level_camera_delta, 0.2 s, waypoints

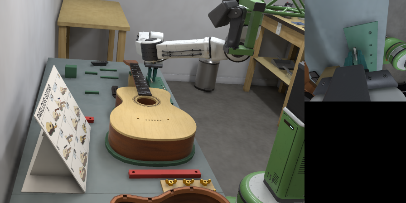R 84 731 1917, 0 100 0, 99 0 16, 17. Base. Camera 1624, 5 41 91, 99 -12 0

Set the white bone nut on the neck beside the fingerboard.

R499500501500501500483 B500500500
